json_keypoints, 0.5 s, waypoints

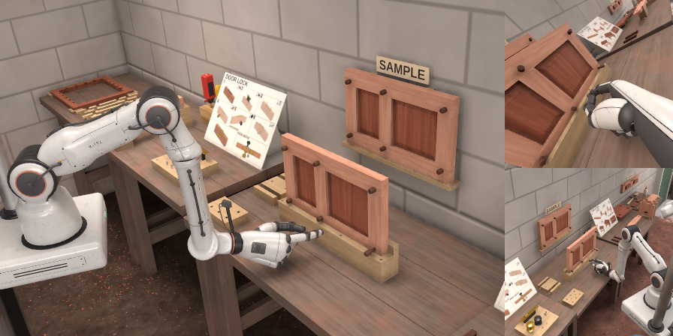R 720 24 75, 69 66 -28, 66 -74 -11, 0, tips 46 111 134, 42 153 173, 8 57 91, -14 54 83, -31 53 77. Base. Camera 366 -1382 1044, 16 87 -46, 97 -23 -10
{"arm": {"points": [637.2, -55.9, 108.7, 713.8, 31.1, 76.2, 727.1, 16.3, 74.0], "thumb": [46.4, 111.1, 134.1], "index": [42.1, 153.4, 173.2], "middle": [8.1, 56.9, 90.8], "ring": [-13.8, 53.6, 83.2], "little": [-31.3, 53.1, 76.8]}, "base": [0.0, 0.0, 0.000]}

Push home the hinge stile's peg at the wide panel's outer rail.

{"arm": {"points": [684.7, -185.4, 110.5, 760.8, -97.9, 78.0, 774.2, -112.7, 75.8], "thumb": [47.0, 110.8, 133.9], "index": [41.2, 155.2, 172.6], "middle": [8.0, 56.6, 91.0], "ring": [-13.9, 53.1, 83.5], "little": [-30.7, 53.0, 77.0]}, "base": [-0.2, -0.1, 0.000]}
